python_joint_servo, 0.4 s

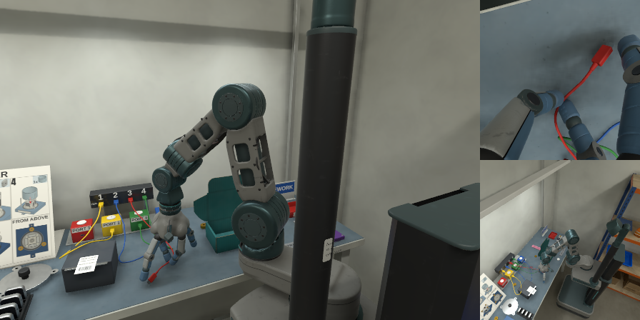R joints -29 -9 5 136 0 35 9, 431 255 30, 6 4 -100, 87 48 7, 0, tips 0 -6 159, 97 0 156, 0 10 160, -98 0 156. Torso joints 570. Base. Camera -309 400 543, 86 -44 -27, -45 -89 0
arm.servo_j([-0.510, -0.150, 0.085, 2.370, 0.006, 0.618, 0.150])
arm.gripper.move(0.000)
arm.move_thumb(0.000, -0.006, 0.159)
arm.move_index(0.097, 0.000, 0.156)
arm.move_middle(0.000, 0.010, 0.160)
arm.move_ring(-0.098, 0.000, 0.156)
torso.move(0.570)
base.move(0.000, 0.000, 0.000)

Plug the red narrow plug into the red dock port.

arm.servo_j([-0.500, -0.147, 0.125, 2.362, 0.005, 0.602, 0.138])
arm.move_thumb(0.000, 0.006, 0.152)
arm.move_index(0.097, 0.000, 0.155)
arm.move_middle(0.000, -0.009, 0.149)
arm.move_ring(-0.097, 0.000, 0.156)
